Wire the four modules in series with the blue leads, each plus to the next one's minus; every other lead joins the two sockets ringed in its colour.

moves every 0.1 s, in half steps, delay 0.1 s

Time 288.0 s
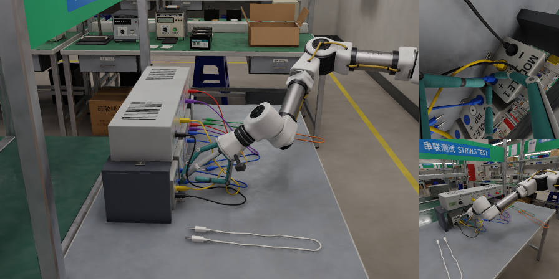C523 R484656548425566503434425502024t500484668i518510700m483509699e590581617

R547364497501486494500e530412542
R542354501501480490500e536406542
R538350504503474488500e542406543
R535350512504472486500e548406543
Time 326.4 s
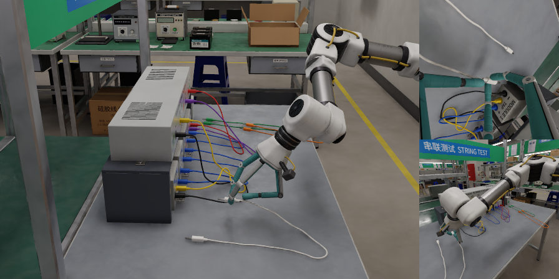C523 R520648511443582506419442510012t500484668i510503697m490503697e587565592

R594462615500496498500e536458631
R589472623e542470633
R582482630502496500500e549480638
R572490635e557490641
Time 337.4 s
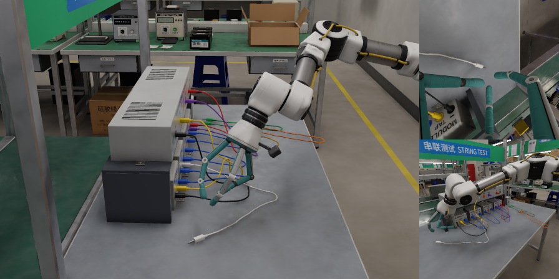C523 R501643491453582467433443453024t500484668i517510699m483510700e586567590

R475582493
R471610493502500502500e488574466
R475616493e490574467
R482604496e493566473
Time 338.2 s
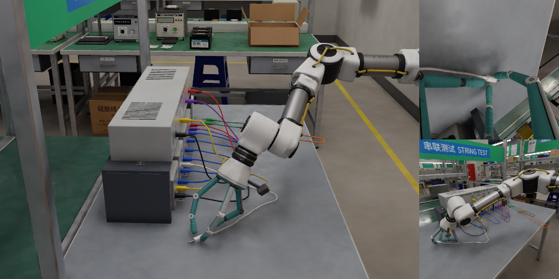C523 R495668490453582468433443453024t500484668i517510699m483510700e584584584

hold
hold
hold
Ri495497501m506496500
Ri488493496m512493496
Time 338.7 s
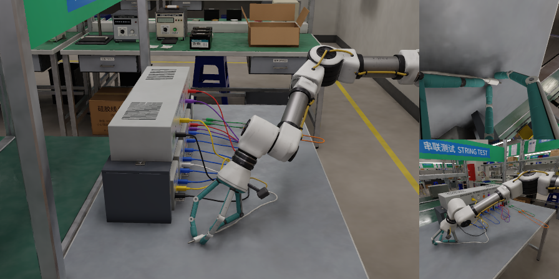C523 R495669490453582468433443453023t500484668i516510700m484509700e584584584

Rm512493496
R502500500i491495496m512493495
Ri493497498m512494495
hold
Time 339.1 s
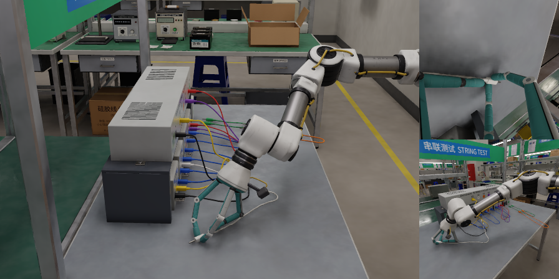C523 R495669490452582467433442453013t500484668i511505698m491504697e584584584

Ri492497498m510496496
Rm509498497
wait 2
R508486501
R512468503
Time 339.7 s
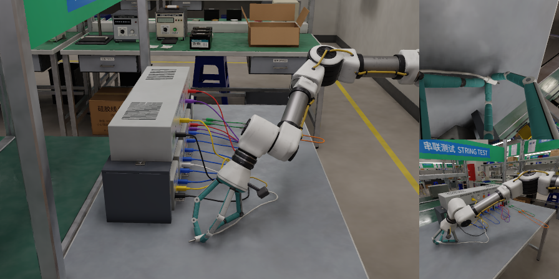C523 R495669490453582468433442453013t500484668i512505698m491503697e584584584

R519440506
R527414511500502500500e507444529
R534392516500506500500i491499497e510428535
R544378523500512500500e516414540
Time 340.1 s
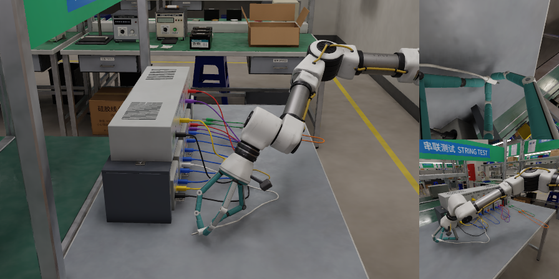C523 R498660491452582468433442453012t500484668i512504698m492502697e585576588

R550374536500516500500
R557378551500520498500
R563390569500522498500
R565402584500524498500e535428580
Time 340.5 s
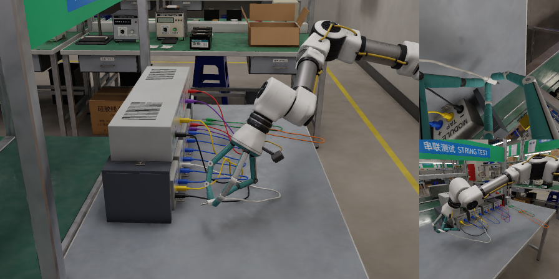C523 R505642498450582472429442459012t500484668i512504698m491502697e588563598

R570416594500526500500e542432589
R569424602500526500500
R569434608500528498500
R562438613500528498500e551456588
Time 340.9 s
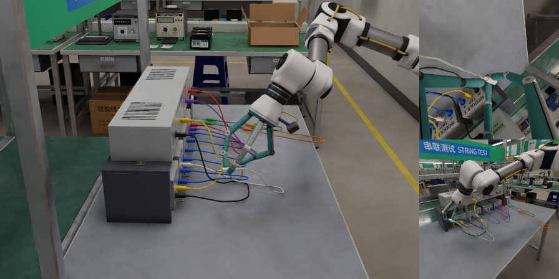C523 R516627515446581479424442471012t500484668i512504698m491502697e595553612

R553444621500530498500e555462589
R542450625502530498500e557468589
R528460632502530498500e553480582
R513468634502528498500e553492584
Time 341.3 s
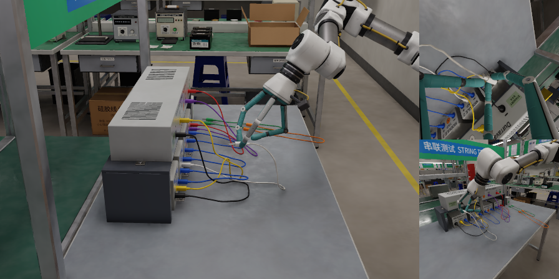C523 R522620532444582487420442482012t500484668i512504698m491502697e604548626

R501474637500526500500e552498578
R489482638500526500500
R475486638500526500500
R465490635502524498500
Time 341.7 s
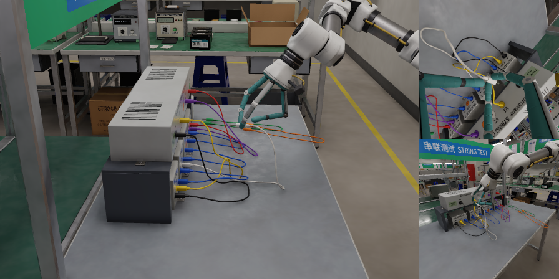C523 R522617554443582494418443493012t500484668i512504698m491502697e612548638

R446494629502522498500e525522545
R429500617502518500500e515520530
R410508603e500522514
R400518588
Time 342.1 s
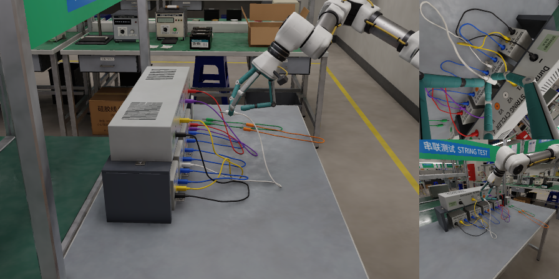C523 R511617576443582502418443503012t500484668i512504698m491502697e615551643

R402524566
R415528543
R437528523
R455522509
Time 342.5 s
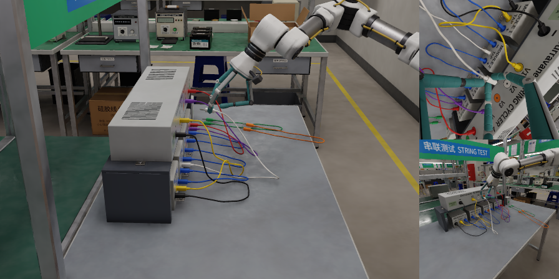C523 R498620585443582502418443504012t500484668i512504698m491502697e611555641

R475514503
hold
hold
hold
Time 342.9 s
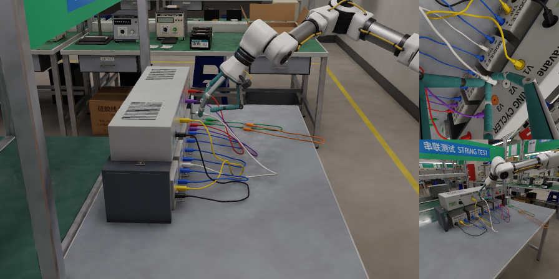C523 R494623586443582502418443504012t500484668i512504698m491502697e609557640

hold
hold
R500496500500494498500
R498494500498488498500
R496494502498482496500
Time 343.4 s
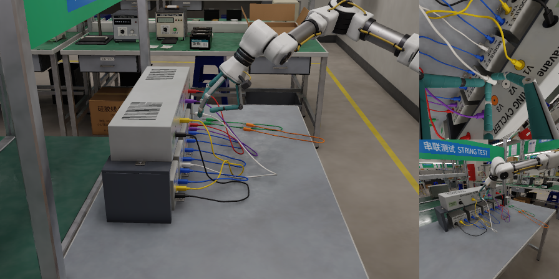C523 R494623586443582501418443502012t500484668i512504698m491502697e609557640

R498494502498478496500e503506506
R498494502500480496500
R500494502500484496500
R500496502500490498500
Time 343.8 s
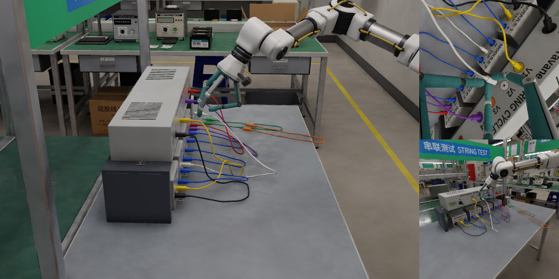C523 R493623586445584495417445493012t500484668i512504698m491502697e610557641

hold
R502498498
hold
hold
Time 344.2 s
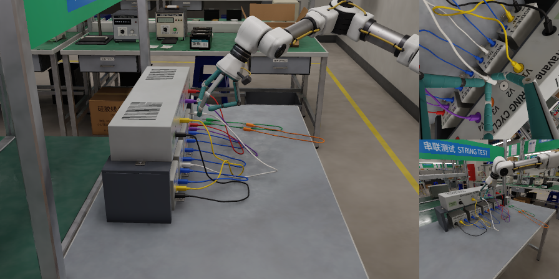C523 R493623586446584494417445492012t500484668i512504698m491502697e610558642

hold
hold
R502496496
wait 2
R494496497500498500500
R484496498
R478498500
R476498499
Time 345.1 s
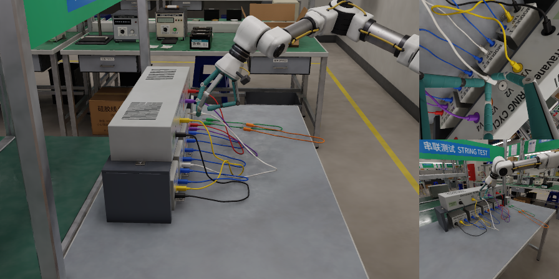C523 R490623586446584493417446491012t500484668i512504698m491502697e609558640

R480498498
R482496498
R482496498
R484496498
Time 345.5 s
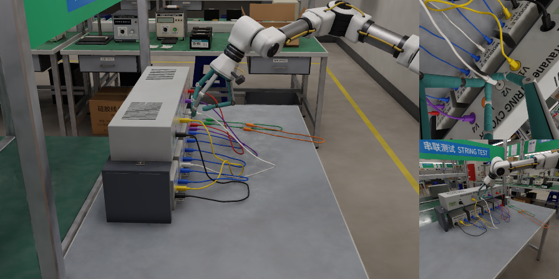C523 R488623586446584493417446491012t500484668i512504698m491502697e607559638

R488498499
hold
hold
hold
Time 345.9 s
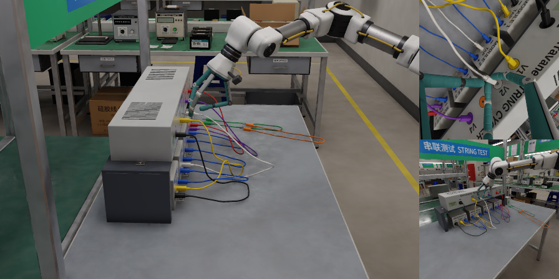C523 R486623587446584493417446491012t500484668i512503698m492501696e606559637

hold
hold
Ri496502501m506501501
Ri474489488m526490487
hold
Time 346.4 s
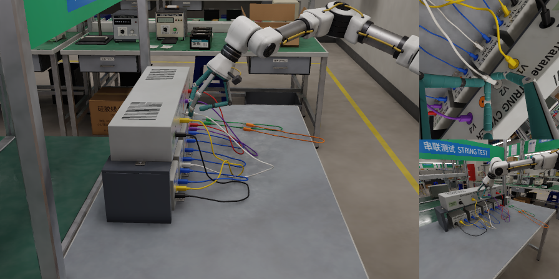C523 R486623587446584493417445491011t500484668i513503699m494499697e606559637

Rm523493488
Ri474495490m522500491
Ri476495491m522504492
Ri481490491m519508494
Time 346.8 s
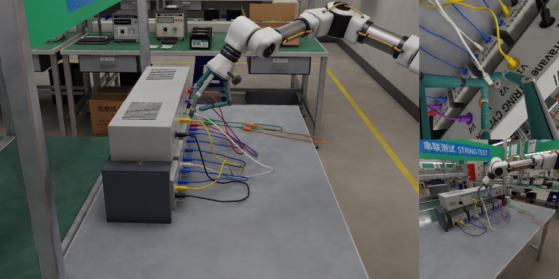C523 R486623587446584493417445491012t500484668i507506697m499488691e606559637

Ri494484495m499514505
hold
hold
hold
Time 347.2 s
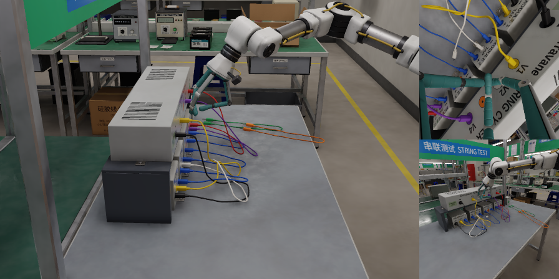C523 R486623587446584493417446491009t500484668i497501693m511491688e606559637

hold
hold
hold
hold
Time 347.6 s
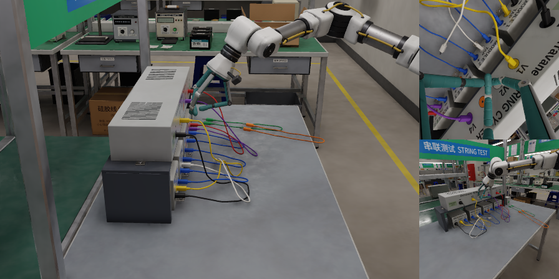C523 R486623587446584493417446491009t500484668i497501693m510491688e606559637

R508496497e502496500
R514496498
R519496496
R521496496
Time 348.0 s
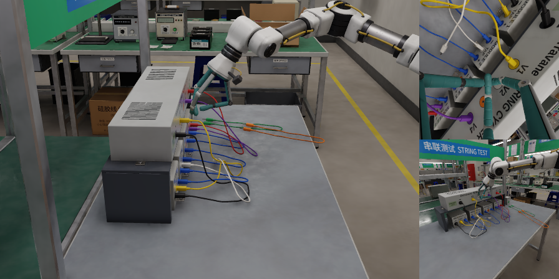C523 R487623586446584493417445491009t500484668i497501693m510491688e607558638

R514498498
hold
hold
hold
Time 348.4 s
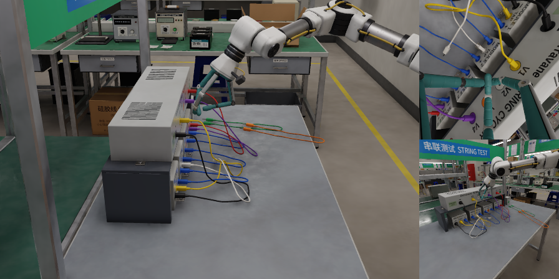C523 R489623586446584493417445491009t500484668i497501693m510491688e607558639

hold
Ri521509506m477516511
hold
Rm478516510
Rm490507503
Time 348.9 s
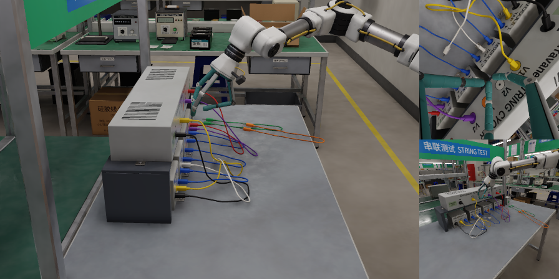C523 R489623586446584493417446491021t500484668i517510699m487507699e608558639

hold
Rm497502500
hold
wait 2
R514504498498504500500
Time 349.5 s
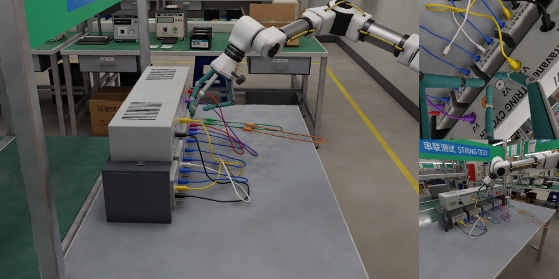C523 R489623586446584493417446491024t500484668i517510699m483510699e608558639

R526510499496512500500
R538514502490524501500
R542516503486536502500
R542518501482544502500
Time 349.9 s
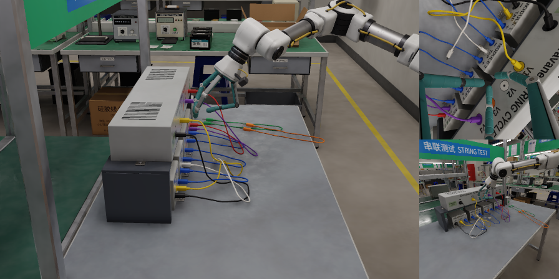C523 R494625587445583496417445505024t500484668i517510699m483510699e610558642

R542518501480548502500e514506520
R538518498480550502500e507506513
R536516498480552502500e505502509
R534516498480552502500
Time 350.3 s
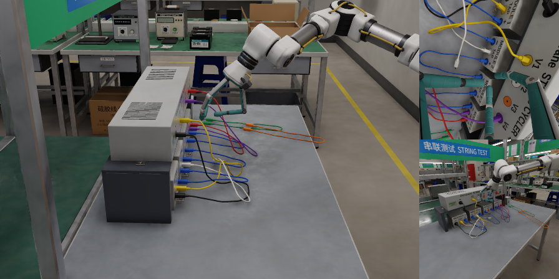C523 R499628588444583502422446532024t500484668i517510699m483510699e611559644

R532518498480550502500
R532518498480550502500
R530518497479550504500
R528518497479550504500
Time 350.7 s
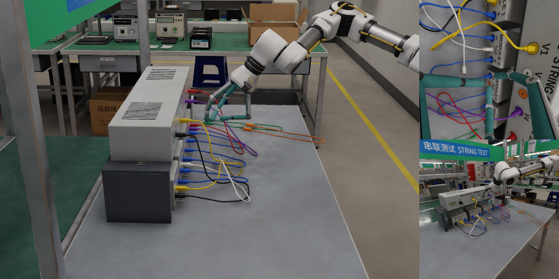C523 R504631588444582508435450557024t500484668i517510699m483510699e612560645

R527518497480550502500e491510495
R525518497480550502500e491508493
R525520495480550502500e489508491
R523522494480552502500e485512488
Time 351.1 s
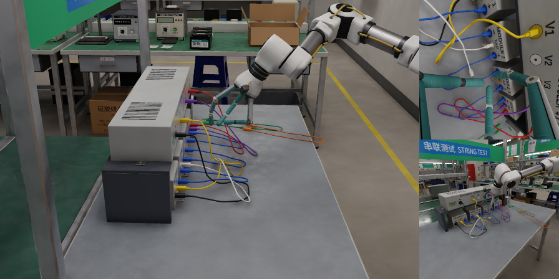C523 R507634588446583513451456575024t500484668i517510699m483510699e611561644

R523524494480552502500e487514491
R519526494480552502500
R517526492480550502500
R513528489482550502500
